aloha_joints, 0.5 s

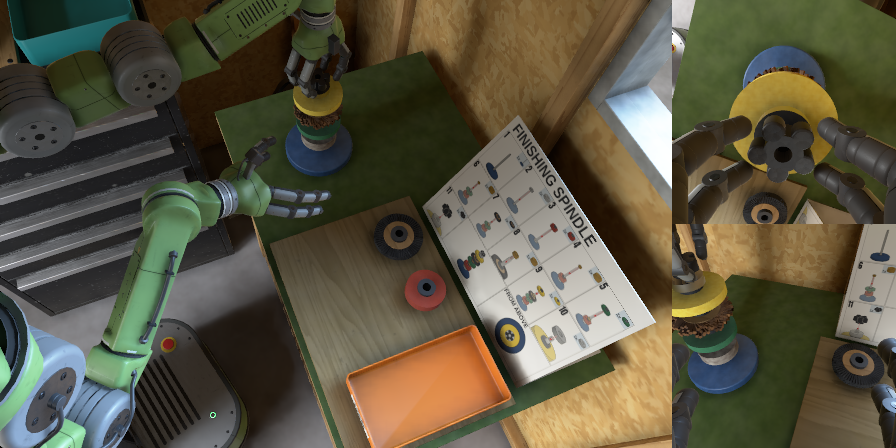R joints -31 -49 81 86 133 74 -84, 538 -41 240, 87 6 -50, 7 -100 1, 126, tips 18 -74 147, 18 74 147, -18 74 147, -18 -74 147. L joints -8 68 13 27 127 138 -39, 705 108 245, 0 0 -100, 99 10 0, 45, tips 19 31 147, 18 -30 147, -18 -31 147, -18 31 147. Torso joints 735. Base. Camera 283 -482 1073, 28 34 -90, 80 -60 2
[-0.143, 1.191, 0.226, 0.466, 2.223, 2.410, -0.674, 0.36, 0.019, 0.031, 0.147, 0.018, -0.030, 0.147, -0.018, -0.031, 0.147, -0.018, 0.031, 0.147, -0.538, -0.864, 1.409, 1.508, 2.323, 1.292, -1.470, 1.00, 0.018, -0.074, 0.147, 0.018, 0.074, 0.147, -0.018, 0.074, 0.147, -0.018, -0.074, 0.147, 0.735, 0.000, 0.000, 0.000]

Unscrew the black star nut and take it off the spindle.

[-0.141, 1.148, 0.376, 0.324, 2.277, 2.339, -1.768, 0.36, 0.019, 0.031, 0.147, 0.018, -0.031, 0.146, -0.018, -0.031, 0.147, -0.018, 0.031, 0.147, -0.538, -0.874, 1.424, 1.499, 2.324, 1.287, -1.466, 1.00, 0.018, -0.074, 0.147, 0.018, 0.074, 0.147, -0.018, 0.074, 0.147, -0.018, -0.074, 0.147, 0.734, 0.000, 0.000, 0.000]
